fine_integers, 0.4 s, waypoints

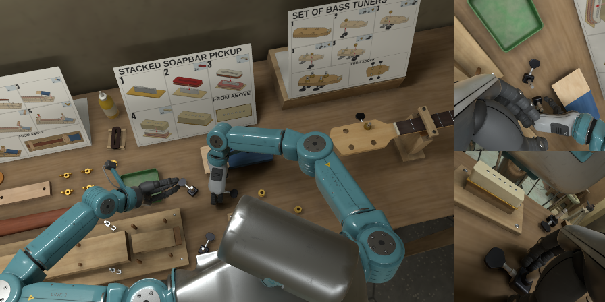R 369 41 16, 0 0 -100, -92 39 1, 41, tips 15 19 124, 23 75 125, 6 75 125. L 363 169 199, 20 -97 -12, 3 -12 99, 24, tips 15 -28 124, 23 -67 125, 6 -66 125. Base. Camera 18 88 1273, 36 -7 -93, -21 -98 0
36871,4115,1584,17292,-26210,-87,4146,1527,1871,12420,2344,7519,12519,608,7515,12506,36341,16945,19930,16888,1774,1496,2395,1494,-2757,12421,2336,-6660,12550,621,-6645,12487,0,0,0

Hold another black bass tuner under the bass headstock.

36877,4105,1563,17292,-26218,-87,3099,1533,2475,12421,2343,6955,12520,607,6844,12508,36327,16931,19928,16888,1774,1495,2406,1498,-2730,12425,2333,-6668,12548,619,-6654,12484,-1,-2,0
